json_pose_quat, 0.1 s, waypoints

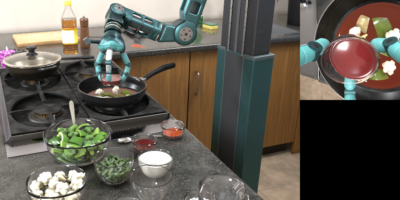R 488 8 123, 18 29 -94, -51 -79 -34, 65, tips 0 -41 152, 35 20 152, -36 21 152. Base. Camera 1029 1269 582, -45 -81 -37, -88 48 1
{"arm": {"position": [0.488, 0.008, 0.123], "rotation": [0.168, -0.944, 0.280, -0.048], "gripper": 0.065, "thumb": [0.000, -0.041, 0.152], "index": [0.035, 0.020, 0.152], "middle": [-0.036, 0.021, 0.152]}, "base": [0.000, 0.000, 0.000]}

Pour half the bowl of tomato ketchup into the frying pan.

{"arm": {"position": [0.487, 0.006, 0.127], "rotation": [0.276, -0.918, 0.272, -0.080], "gripper": 0.051, "thumb": [0.000, -0.027, 0.149], "index": [0.017, 0.010, 0.147], "middle": [-0.019, 0.011, 0.147]}, "base": [0.000, 0.000, 0.001]}
